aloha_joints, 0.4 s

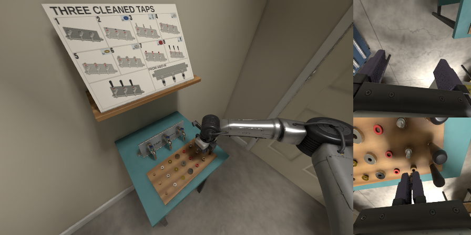R joints 93 52 -103 109 -92 78 -141, 495 -258 896, 1 0 -100, 31 -95 0, 7. L joints -6 122 28 121 127 -89 40, 356 353 1175, 0 0 -100, 0 -100 0, 94. Torso joints 351. Base. Head -19 44. Camera 237 -27 1425, 68 -23 -69, -32 -95 0
[-0.113, 2.130, 0.482, 2.108, 2.216, -1.551, 0.703, 1.00, 1.618, 0.903, -1.806, 1.904, -1.611, 1.368, -2.458, 0.07, 0.351, 0.000, 0.000, 0.000, -0.329, 0.767]

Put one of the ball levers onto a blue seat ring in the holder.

[-0.113, 2.129, 0.482, 2.108, 2.216, -1.551, 0.703, 1.00, 1.645, 0.713, -1.735, 1.600, -1.540, 1.416, -2.577, 0.00, 0.351, 0.000, 0.000, 0.000, -0.329, 0.767]
